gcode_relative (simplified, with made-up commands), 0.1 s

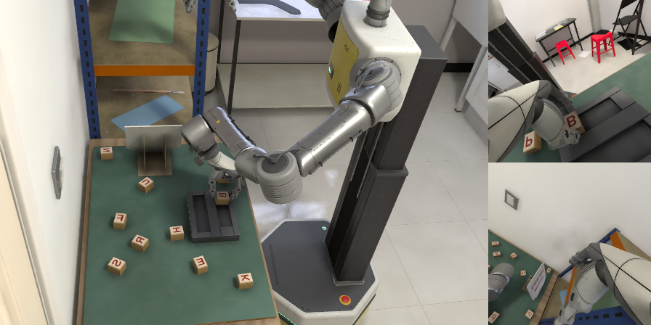R 537 3 567, 0 0 -100, 100 0 0, 104, tips 9 -10 133, 25 112 135, 7 113 135, -11 113 131. L 482 231 65, 8 17 -98, 100 3 9, 33, tips 14 -24 134, 26 -74 135, 7 -73 135, -11 -46 60. Base. Camera 665 1360 1223, -15 -73 -66, -99 11 10

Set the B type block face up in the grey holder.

T2 G91 G1 X0.5 Y-0.5 Z-1.8 A-0.1 B1.4 C0.0 S18.5
